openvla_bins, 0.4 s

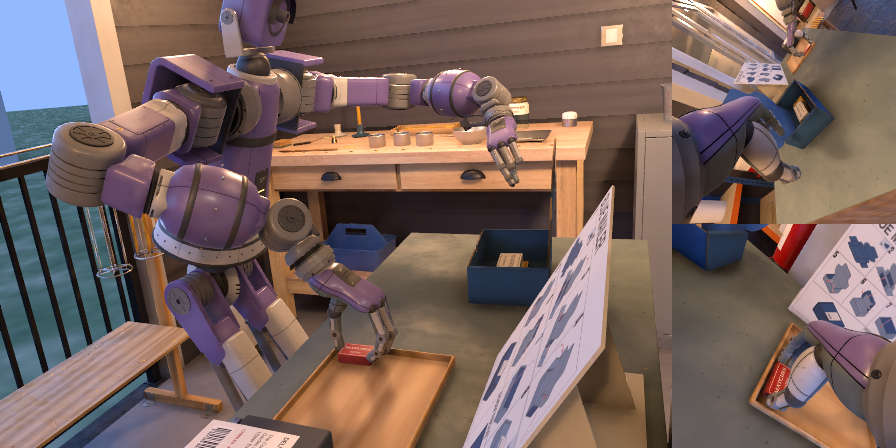R 44 186 918, 9 95 29, 92 2 -38, 48, tips 15 6 124, 22 69 125, 4 69 125, -13 67 122. L 385 -97 1297, 39 92 -1, 39 -15 91, 37, tips 15 -11 124, 15 -83 126, 7 -43 74, -10 -41 66. Base. Camera 468, -11 -95 -28

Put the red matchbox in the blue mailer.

130 128 127 128 128 128 87 128 128 128 128 128 128 128 128 128 128 128 128 128 128 128 128 128 128 99 128 128 128 128 128 128 128 128 128 128 128 128 128 128 128
